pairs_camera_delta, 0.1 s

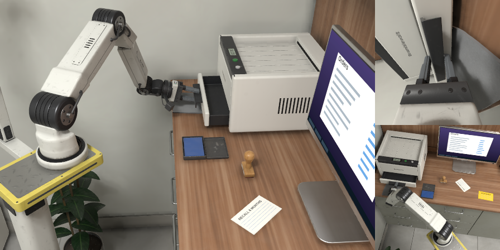R 27 -111 1525, 97 18 19, -25 81 52, 27. Camera 811, 0 -83 -55

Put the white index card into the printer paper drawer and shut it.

position x=-57 y=+2 z=-2 rotation rx=-0.1 ry=-0.2 rz=+0.4 grip=-27
